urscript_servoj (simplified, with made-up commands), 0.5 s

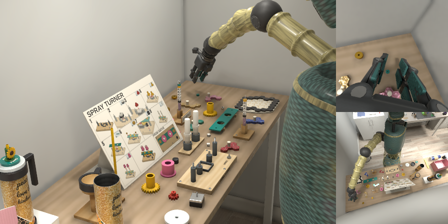R joints 116 -3 -16 60 32 -25 159, 1100 -301 102, 56 -4 -83, -7 -100 0, 32. Torso joints 554. Base. Camera -673 1050 926, 76 -50 -41, -56 -83 -3
servoj([2.0199, -0.0611, -0.2788, 1.0434, 0.5623, -0.4379, 2.7804])
rq_move(182)
set_torso([0.554])
set_base([0.000, 0.000, 0.0000])

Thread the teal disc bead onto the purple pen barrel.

servoj([1.9547, -0.0521, -0.2661, 1.0234, 0.5789, -0.3827, 2.7655])
set_base([0.000, 0.000, 0.0004])
